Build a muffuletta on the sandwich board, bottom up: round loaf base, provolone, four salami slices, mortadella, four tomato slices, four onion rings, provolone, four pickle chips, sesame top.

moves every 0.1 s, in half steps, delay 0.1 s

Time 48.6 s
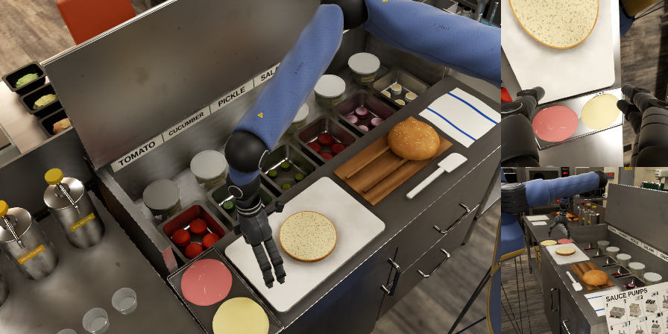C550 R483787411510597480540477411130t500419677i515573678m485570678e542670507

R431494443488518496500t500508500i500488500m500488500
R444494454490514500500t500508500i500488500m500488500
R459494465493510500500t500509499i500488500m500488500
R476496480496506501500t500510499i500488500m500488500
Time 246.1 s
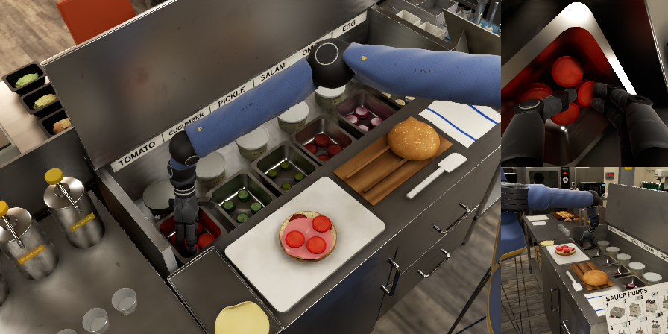C550 R430830453496593463491463408027t500475676i515524678m485524678e536702496

R503496493496500501500
R502492496509500499500t500502499i500498499m500498499
R502490492510500498500
R501494487502500499500t500502500m500499500
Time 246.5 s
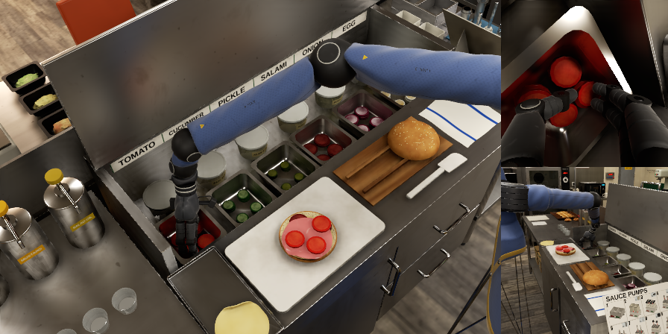C550 R430830452496591459491459409024t500476676i515523678m485522678e537703497

R502496489485500503500t500501500i500499500
R502494496472500505500t500503501i500497501m500497501e515536521
R503494501463500503500t500504501m500496501
R501490497462500505500i500496500m500496500
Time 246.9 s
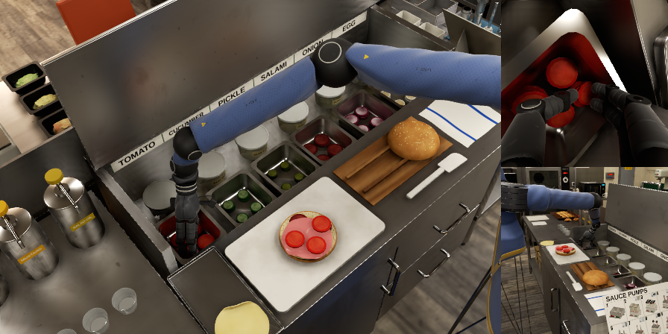C550 R430829451495587452492451413020t500478676i515521678m485521678e538705500

R501488494463500506500t500501499i500499499m500499499
R502486496465500505500t500502499i500498500m500499500
R502486496468500503500
R501484494471502503500
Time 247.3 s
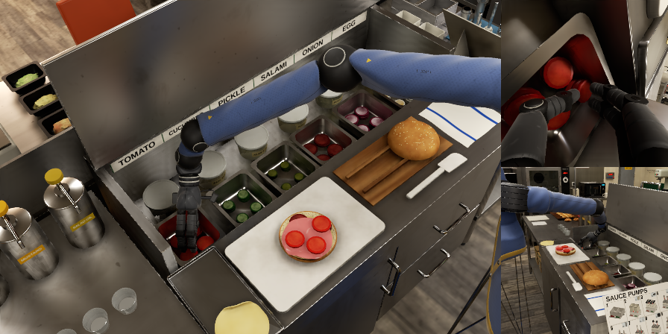C550 R430826450494571430494430429015t500481676i515518677m485518678e542715504

R502484492473502504500
R503484491478500503500
R501484487482500503500
R500484483485500503500
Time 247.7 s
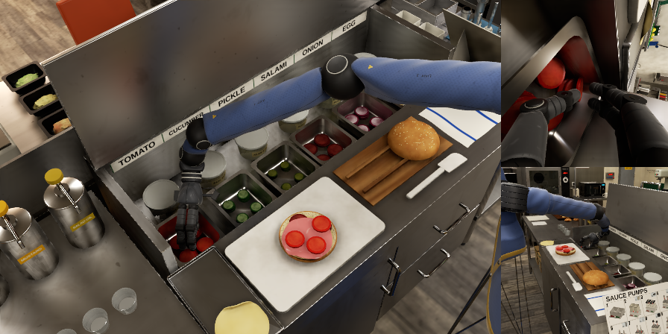C550 R430823449492556418495417444013t500482676i515517678m485517678e545721504

R500488483488500501500t500500501
R500492483493500500500
R502494482
R501498484
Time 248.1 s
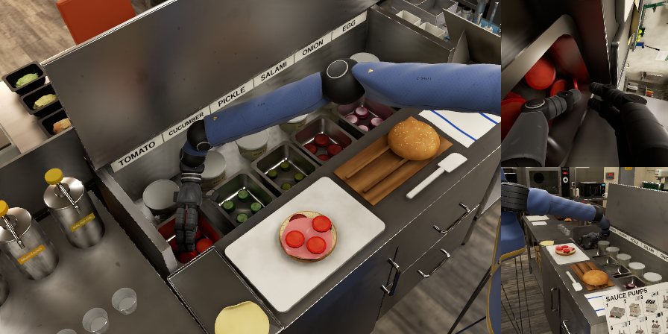C550 R430820446492549413495413451013t500482677i515517678m485517678e545724503

R500500490506500498500
R503504493512500499500
hold
R503500498
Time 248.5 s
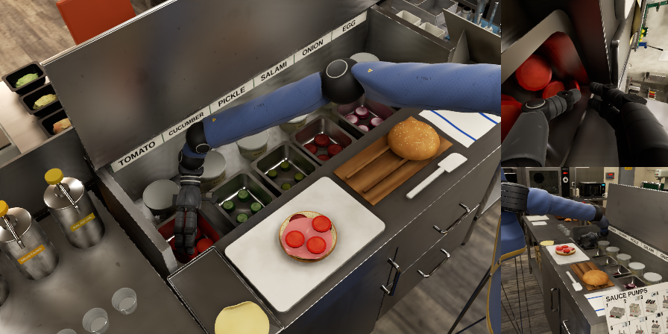C550 R429821444492552415495415448013t500482677i515517678m485517678e545723503

hold
hold
R501504497516502499500
R499510496534502496500i500499500m500499500
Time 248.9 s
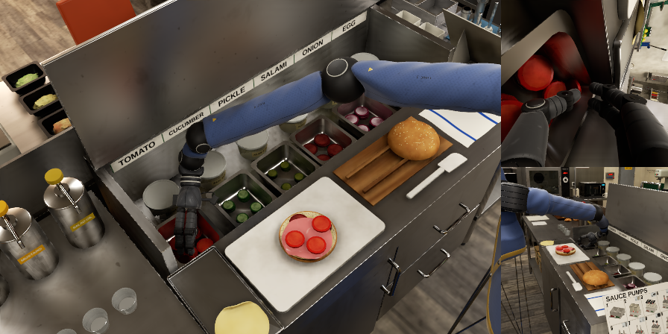C550 R429821444492553416495415447013t500482677i515517678m485517678e545723504

R499510496540500494500
R500512493540500494500t500502499
R498514490540502494500t500501500i500499500m500499500
R498512487537502497500t500501500e468460464
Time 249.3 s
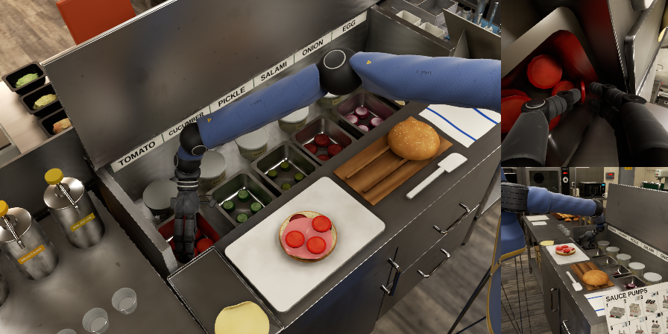C550 R429825444493573432492432427012t500482677i515516678m485516678e542714503

R500506490523500498500
R502500496509500499500
hold
Rt500505500i500496500m500495500
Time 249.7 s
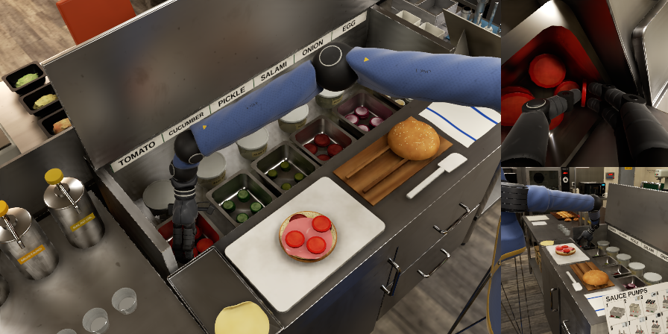C550 R429828443494584446491445417010t500483677i515516678m485516678e538708499

Rt500506500i500495500
Rt500506500i500495500m500494500
R502496496t500502499i500499500m500498499
Rt500503498i500499499
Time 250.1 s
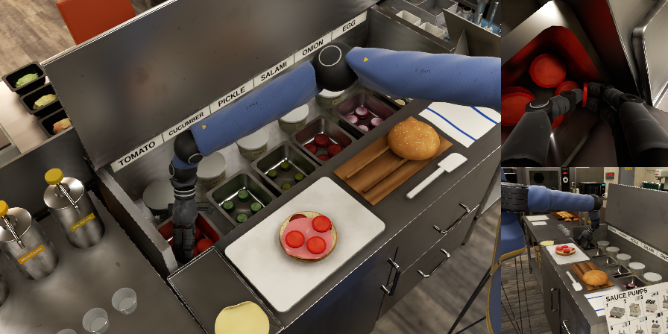C550 R428828443494584446491445417004t500487678i515513679m485513679e538708499

hold
R502498496i500498499m500498499
hold
hold
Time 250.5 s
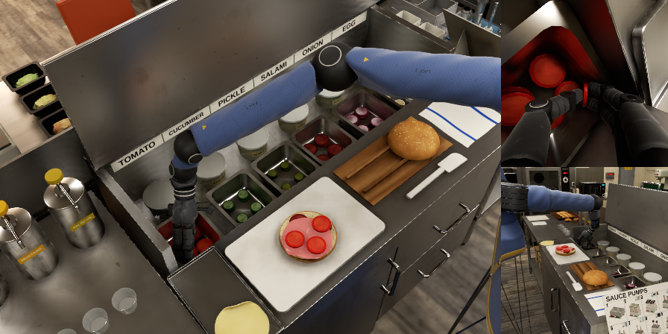C550 R429828442494584446491445417004t500487677i515513678m485513678e538708499

hold
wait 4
R503492501
R503486505
R504474509
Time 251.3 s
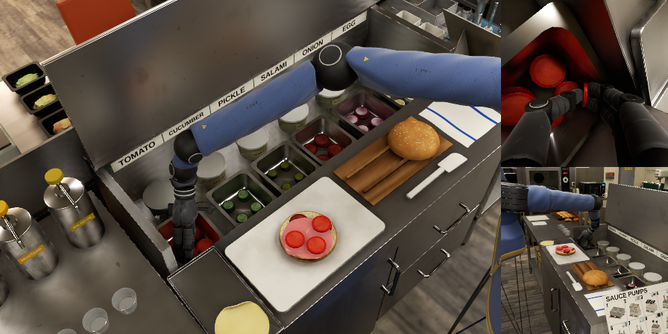C550 R429827443494584446491445417004t500487677i515513678m485513678e538708499

R504460512
R502432513496498501500
R502410513488496501500
R502400513486496500500
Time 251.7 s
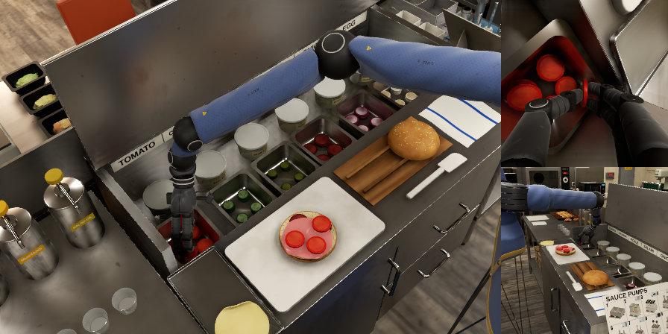C550 R429816446494582444492443418004t500487677i515513678m485513678e540702504

R504402512486496500500
R510400510486496500500
R521404510486496500500
R546418510486494500500
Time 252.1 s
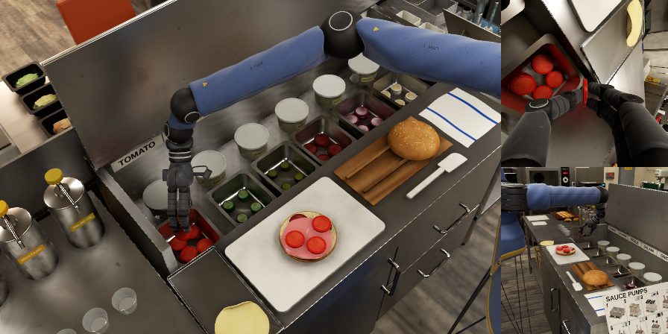C550 R430794449495576435494435424004t500487677i515513678m485513678e544693511

R572436509486490500500e547478565
R594460506488490501500e561488570
R606482502490490500500e566504571
R608492498490490500500e564504565
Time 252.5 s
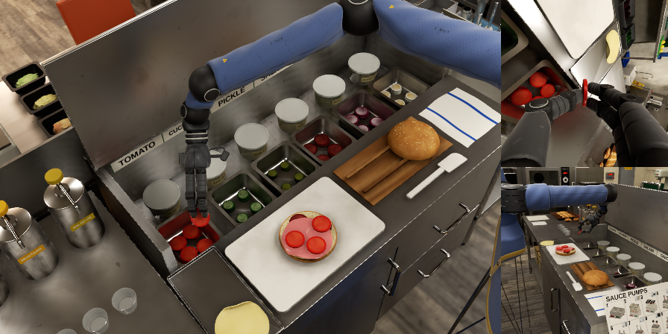C550 R446782451498570429499429430004t500487677i515513678m485513678e556688527

R610506494492488498500e560512556
R609500495493488497500
R611504496493488497500
R611500499492490498500
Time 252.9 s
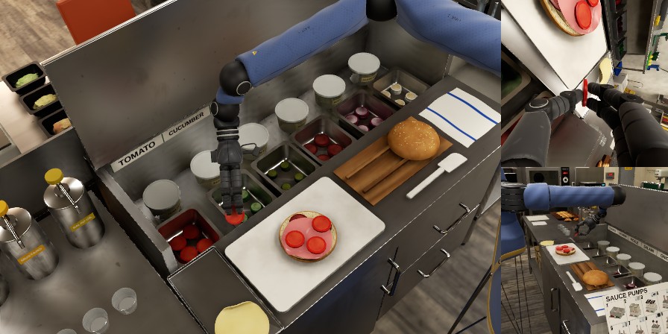C550 R470782451504567426504425433004t500487677i515513678m485513678e571689542

R611502499493490497500
R610502497493488497500e559506537
R610502497493488497500e559504537
R603508497494490499500e557504533
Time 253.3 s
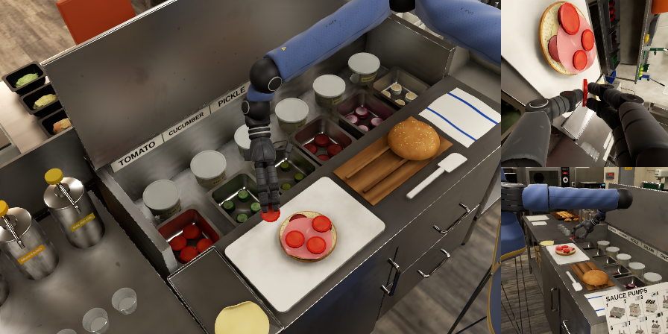C550 R494783452510563423508422437004t500487677i515513678m485513678e587691553

R593518497494490499500
R559534498
R525550497
R505544497499498498500
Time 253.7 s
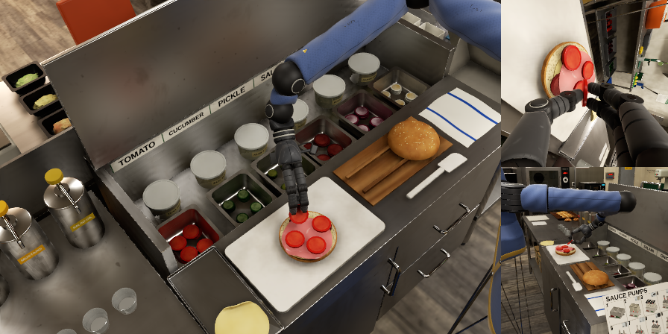C550 R510788453514561422511421440004t500487677i515513678m485513678e598693559

R502532496
R502516496
hold
hold
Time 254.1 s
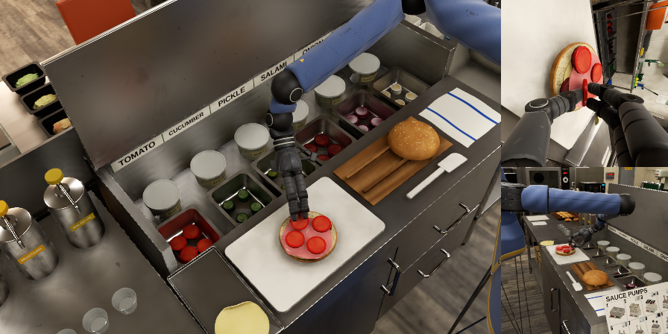C550 R510794453515560421511420441004t500487677i515513678m485513678e596697558

R502494496t500501499i500498499m500498499
R501492494t500501500i500499500m500499500
R502490492t500499500i500501500m500501500
R503490493t500498500i500503500m500503500
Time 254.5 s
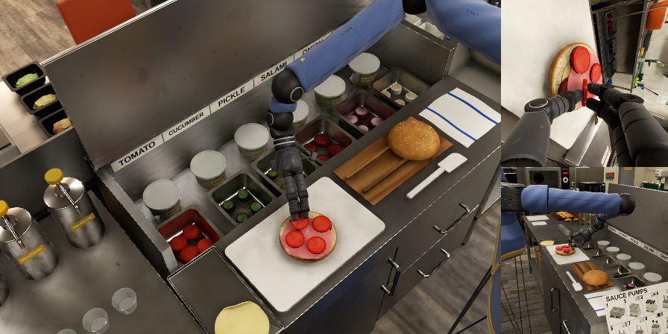C550 R510794452515560422511420441005t500486677i515513678m485513678e596697558

R501492502t500497500i500504500m500504500
R498496508t500496500i500505500m500505500
R497498517t500495500i500503500
R497496524t500497500
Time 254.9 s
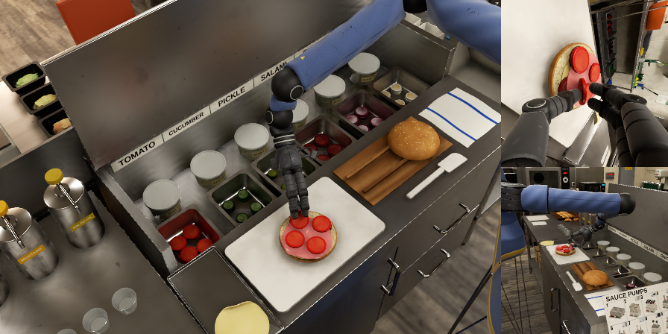C550 R510793453515560422511420441013t500482677i515518678m485517678e597696558

R497490527
R497484524
R498472518e502480503
R499462516500502500500t500497500i500503500m500502500e509476506
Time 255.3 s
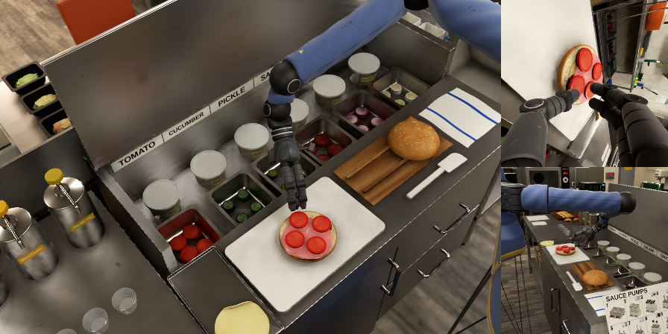C550 R509791459514560421511420441016t500480677i515519678m485519678e598694559

R499466527504514499500
R504480544507528500500t500497500i500503500m500503500
R506488551508536502500t500497500i500503500m500504500
R505490553508536502500t500497500i500503500
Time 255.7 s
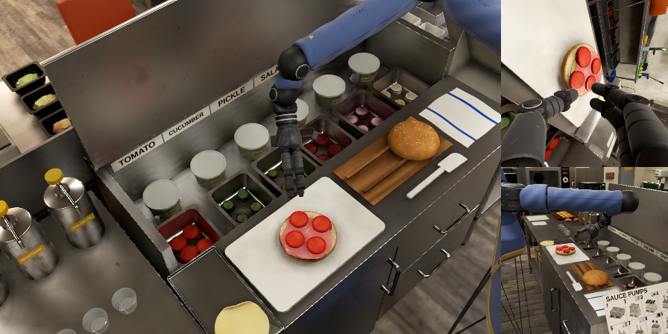C550 R508785467503563422502422437022t500477677i515522678m485521678e607691563

R502490552509536499500t500497500i500503500m500504500
R501492550509536499500t500497500i500503500
R503494549509536499500
R503494549509536499500e568496514
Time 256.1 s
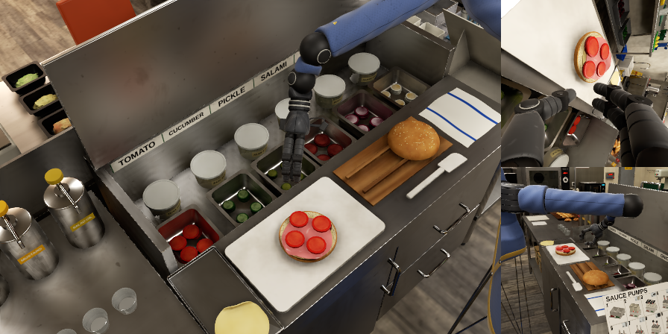C550 R508784479483568429484427434030t500473677i515525678m485525679e624693569

R502496552509536499500
R504496551508536497500
R503496549508536497500
R503498549508536494500
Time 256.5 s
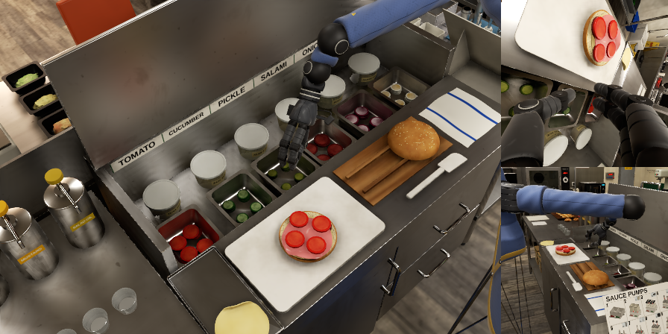C550 R507784491467572440465431437031t500473677i515526678m485526679e638692572

R501498550508536494500
R500498549508536494500
R501502550508536494500
R503504549507536495500e528496502
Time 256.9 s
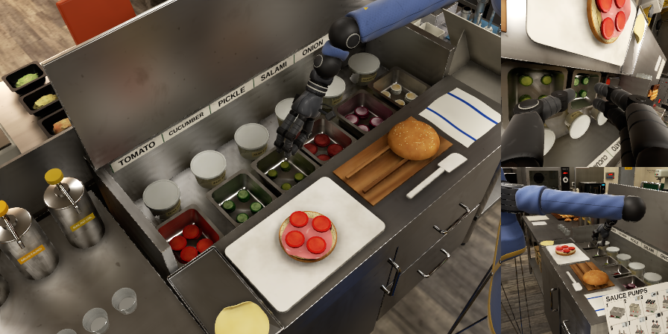C550 R507784504456577454446436445031t500473677i515526678m485526679e647692573

R501510550505536494500e523496501
R501516550507536493500e510500500
R500522549507536493500
R498528550505536494500
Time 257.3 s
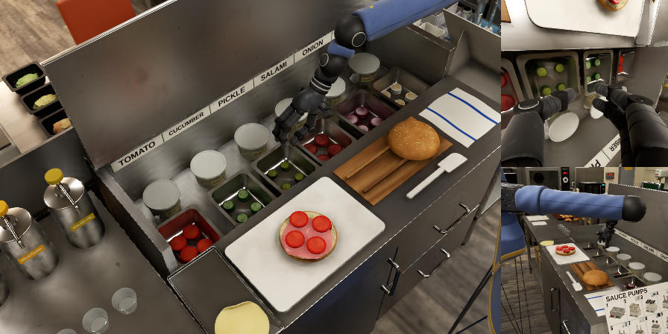C550 R506787516449581471429442460031t500473677i515526678m485526679e651692574

R500534549504536492500
R500534549504536492500
R500534546504534492500
R500532542503530493500
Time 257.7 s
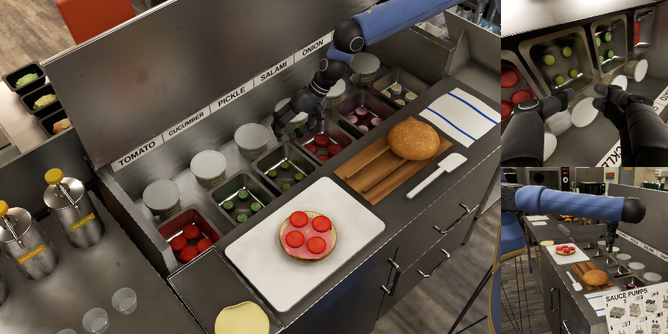C550 R506796528449585486418447479031t500473677i515526678m485526679e650694573

R500524532502524496500
R500516522502518496500
R501506509e490496500
Re496494501
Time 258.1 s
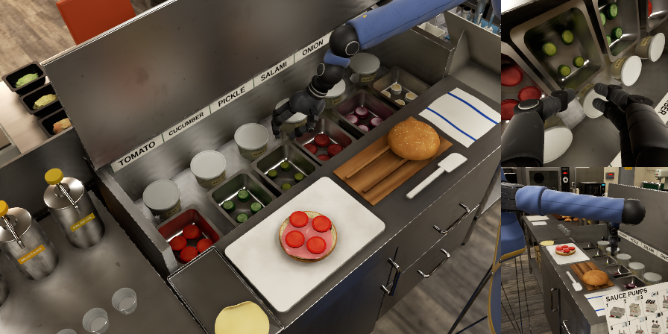C550 R505801535450587495414450493031t500473677i515526678m485526679e648696573

hold
hold
hold
hold
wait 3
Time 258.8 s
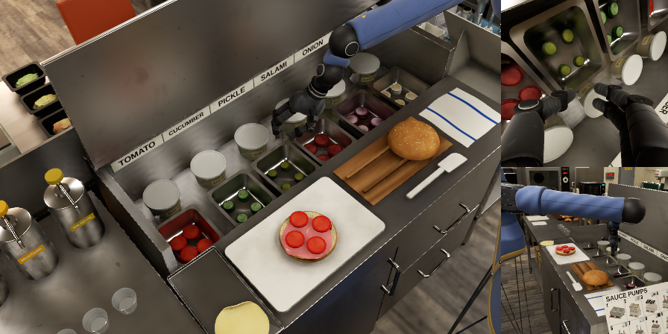C550 R505801535450587496414450492031t500473677i515526678m485526679e647695573

R501496497
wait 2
B498498498
B494491494
B488483488
R506496501 B482475482
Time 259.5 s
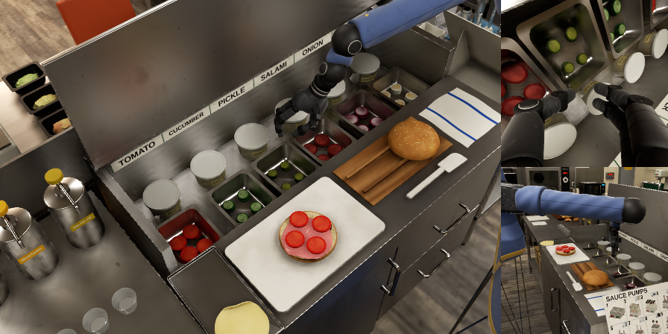C550 R509801538450587497413450493031t500473677i515526678m485526679e650695574

B477468477
B474463474
B473461473
B473462473
